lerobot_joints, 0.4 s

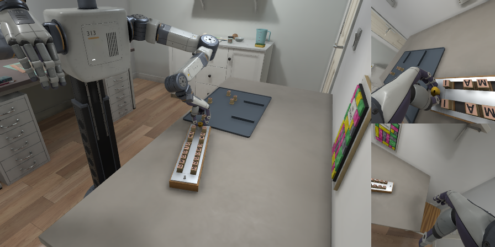R joints 98 74 -63 120 -97 93 -137, 469 -328 1261, 0 0 -100, 100 0 0, 96, tips 15 -12 123, 21 106 124, 4 106 125, -13 107 122, -28 104 102. L joints 73 39 -99 113 46 -106 140, 480 212 915, 0 0 -100, -44 -90 0, 21, tips 16 -30 125, 24 -66 126, 6 -66 126, -10 -40 66, -22 -39 59. Torso joints 771. Base. Camera 1046 -487 1434, -59 63 -50, 73 69 1
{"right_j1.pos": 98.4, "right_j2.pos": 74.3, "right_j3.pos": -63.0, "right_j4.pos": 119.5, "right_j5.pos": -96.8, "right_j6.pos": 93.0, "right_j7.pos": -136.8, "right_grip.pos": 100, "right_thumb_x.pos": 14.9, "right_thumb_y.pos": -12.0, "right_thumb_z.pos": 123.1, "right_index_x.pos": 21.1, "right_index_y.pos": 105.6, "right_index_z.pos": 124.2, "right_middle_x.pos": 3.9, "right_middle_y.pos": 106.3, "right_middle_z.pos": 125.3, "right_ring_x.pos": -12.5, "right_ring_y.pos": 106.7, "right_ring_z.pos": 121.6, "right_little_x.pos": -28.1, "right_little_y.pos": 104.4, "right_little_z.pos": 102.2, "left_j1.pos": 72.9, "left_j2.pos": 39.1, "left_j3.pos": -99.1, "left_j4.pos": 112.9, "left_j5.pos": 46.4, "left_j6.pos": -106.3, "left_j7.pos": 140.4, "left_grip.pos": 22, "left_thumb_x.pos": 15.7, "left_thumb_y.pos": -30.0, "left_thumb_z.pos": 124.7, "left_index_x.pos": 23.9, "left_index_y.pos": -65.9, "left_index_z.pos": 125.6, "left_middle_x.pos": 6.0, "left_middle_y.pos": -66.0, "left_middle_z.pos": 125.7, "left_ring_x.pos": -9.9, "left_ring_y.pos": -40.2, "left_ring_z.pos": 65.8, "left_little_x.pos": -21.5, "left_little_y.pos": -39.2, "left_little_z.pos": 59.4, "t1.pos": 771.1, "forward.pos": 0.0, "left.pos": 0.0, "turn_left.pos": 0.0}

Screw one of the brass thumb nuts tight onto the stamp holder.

{"right_j1.pos": 98.3, "right_j2.pos": 74.4, "right_j3.pos": -63.1, "right_j4.pos": 119.5, "right_j5.pos": -96.9, "right_j6.pos": 92.9, "right_j7.pos": -136.8, "right_grip.pos": 100, "right_thumb_x.pos": 14.9, "right_thumb_y.pos": -12.0, "right_thumb_z.pos": 123.1, "right_index_x.pos": 21.1, "right_index_y.pos": 105.6, "right_index_z.pos": 124.2, "right_middle_x.pos": 3.9, "right_middle_y.pos": 106.3, "right_middle_z.pos": 125.3, "right_ring_x.pos": -12.6, "right_ring_y.pos": 106.7, "right_ring_z.pos": 121.6, "right_little_x.pos": -28.1, "right_little_y.pos": 104.4, "right_little_z.pos": 102.2, "left_j1.pos": 79.6, "left_j2.pos": 51.8, "left_j3.pos": -110.3, "left_j4.pos": 123.7, "left_j5.pos": 30.1, "left_j6.pos": -77.7, "left_j7.pos": 105.9, "left_grip.pos": 3, "left_thumb_x.pos": 16.0, "left_thumb_y.pos": -44.8, "left_thumb_z.pos": 119.3, "left_index_x.pos": 22.5, "left_index_y.pos": -57.9, "left_index_z.pos": 123.2, "left_middle_x.pos": 6.2, "left_middle_y.pos": -56.1, "left_middle_z.pos": 122.4, "left_ring_x.pos": -9.9, "left_ring_y.pos": -40.2, "left_ring_z.pos": 61.0, "left_little_x.pos": -20.5, "left_little_y.pos": -40.2, "left_little_z.pos": 54.7, "t1.pos": 771.5, "forward.pos": 0.0, "left.pos": -0.1, "turn_left.pos": 0.0}
